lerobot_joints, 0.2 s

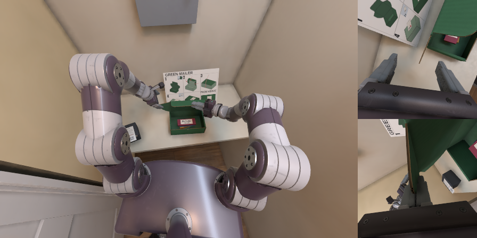R joints 8 14 69 72 -80 -71 -48, 495 -37 1109, 41 88 -23, -34 -8 -94, 6. L joints 7 16 23 107 -113 -19 -140, 511 181 1103, 45 -24 -86, -86 -36 -35, 82. Torso joints 827. Base. Camera 12 7 1689, 54 5 -84, 10 -100 0
{"right_j1.pos": 7.6, "right_j2.pos": 13.5, "right_j3.pos": 68.9, "right_j4.pos": 72.4, "right_j5.pos": -80.1, "right_j6.pos": -70.8, "right_j7.pos": -48.4, "right_grip.pos": 7, "left_j1.pos": 7.5, "left_j2.pos": 16.4, "left_j3.pos": 23.2, "left_j4.pos": 106.8, "left_j5.pos": -113.3, "left_j6.pos": -18.9, "left_j7.pos": -140.4, "left_grip.pos": 88, "t1.pos": 826.7, "forward.pos": 0.0, "left.pos": 0.0, "turn_left.pos": 0.0}

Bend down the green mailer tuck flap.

{"right_j1.pos": 8.2, "right_j2.pos": 15.9, "right_j3.pos": 71.7, "right_j4.pos": 69.9, "right_j5.pos": -77.3, "right_j6.pos": -75.2, "right_j7.pos": -56.3, "right_grip.pos": 0, "left_j1.pos": 7.4, "left_j2.pos": 16.4, "left_j3.pos": 23.2, "left_j4.pos": 106.8, "left_j5.pos": -113.3, "left_j6.pos": -18.8, "left_j7.pos": -140.4, "left_grip.pos": 88, "t1.pos": 826.6, "forward.pos": -0.1, "left.pos": 0.0, "turn_left.pos": 0.0}
